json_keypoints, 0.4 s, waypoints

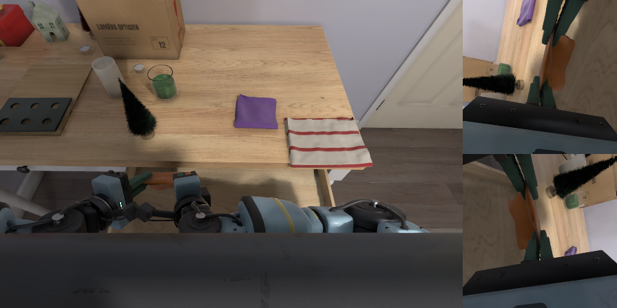R 401 123 835, 77 34 -54, 58 0 82, 4. L 405 208 832, 77 -35 -53, -57 0 -82, 4. Base. Head 0 58. Camera 164 1 1335, 53 0 -85, 0 -100 0
{"right": {"points": [309.1, 82.4, 899.7, 394.5, 123.1, 825.0, 408.4, 123.1, 844.6]}, "left": {"points": [312.5, 250.4, 895.8, 398.4, 208.1, 822.4, 411.9, 208.2, 842.1]}, "base": [0.0, 0.0, 0.000], "head": [0.000, 1.018]}

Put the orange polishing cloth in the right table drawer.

{"right": {"points": [308.8, 81.5, 899.9, 395.4, 122.3, 826.8, 406.9, 122.2, 843.1]}, "left": {"points": [312.3, 250.0, 896.0, 399.3, 207.8, 824.2, 410.7, 207.8, 840.7]}, "base": [-0.2, 40.2, 0.000]}
